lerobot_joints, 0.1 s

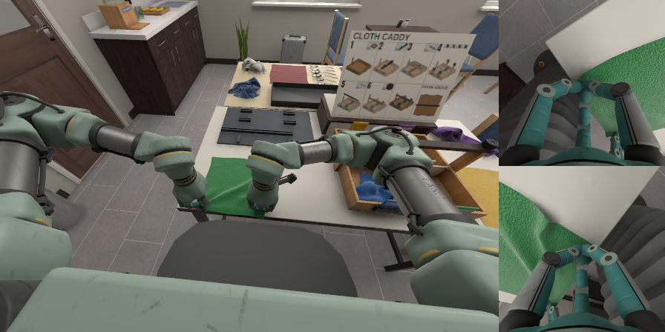R joints 77 15 -91 124 -141 114 74, 333 -10 18, 0 0 -100, -100 5 0, 0, tips 0 -6 148, 5 3 149, -5 3 149. L joints 94 46 -111 139 -130 91 69, 327 192 22, 0 0 -100, 100 3 0, 1, tips 0 10 144, 5 -6 142, -8 1 142. Torso joints 354. Base. Head 5 52. Camera 100 8 531, 61 5 -79, 9 -100 0
{"right_j1.pos": 77.0, "right_j2.pos": 15.3, "right_j3.pos": -91.1, "right_j4.pos": 124.5, "right_j5.pos": -140.9, "right_j6.pos": 114.3, "right_j7.pos": 73.8, "right_grip.pos": 0, "right_thumb_x.pos": 0.0, "right_thumb_y.pos": -6.0, "right_thumb_z.pos": 147.9, "right_index_x.pos": 4.9, "right_index_y.pos": 2.9, "right_index_z.pos": 148.7, "right_middle_x.pos": -5.0, "right_middle_y.pos": 2.8, "right_middle_z.pos": 148.9, "left_j1.pos": 93.6, "left_j2.pos": 46.0, "left_j3.pos": -111.5, "left_j4.pos": 139.4, "left_j5.pos": -130.3, "left_j6.pos": 90.7, "left_j7.pos": 69.3, "left_grip.pos": 1, "left_thumb_x.pos": 0.0, "left_thumb_y.pos": 10.1, "left_thumb_z.pos": 143.9, "left_index_x.pos": 5.2, "left_index_y.pos": -5.9, "left_index_z.pos": 142.4, "left_middle_x.pos": -7.6, "left_middle_y.pos": 1.5, "left_middle_z.pos": 141.7, "t1.pos": 353.6, "forward.pos": 0.0, "left.pos": 0.0, "turn_left.pos": 0.0, "pan.pos": 4.9, "tilt.pos": 52.0}

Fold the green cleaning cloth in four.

{"right_j1.pos": 76.9, "right_j2.pos": 11.4, "right_j3.pos": -91.1, "right_j4.pos": 122.2, "right_j5.pos": -141.2, "right_j6.pos": 114.7, "right_j7.pos": 75.1, "right_grip.pos": 26, "right_thumb_x.pos": 0.0, "right_thumb_y.pos": 18.7, "right_thumb_z.pos": 131.2, "right_index_x.pos": -26.5, "right_index_y.pos": -14.9, "right_index_z.pos": 121.9, "right_middle_x.pos": 26.4, "right_middle_y.pos": -14.9, "right_middle_z.pos": 122.2, "left_j1.pos": 94.4, "left_j2.pos": 50.2, "left_j3.pos": -112.8, "left_j4.pos": 140.0, "left_j5.pos": -130.4, "left_j6.pos": 90.2, "left_j7.pos": 65.8, "left_grip.pos": 3, "left_thumb_x.pos": 0.0, "left_thumb_y.pos": -4.9, "left_thumb_z.pos": 134.8, "left_index_x.pos": -11.3, "left_index_y.pos": 6.5, "left_index_z.pos": 129.1, "left_middle_x.pos": 11.5, "left_middle_y.pos": 6.7, "left_middle_z.pos": 129.8, "t1.pos": 353.5, "forward.pos": 0.0, "left.pos": 0.0, "turn_left.pos": 0.0, "pan.pos": 4.9, "tilt.pos": 52.0}
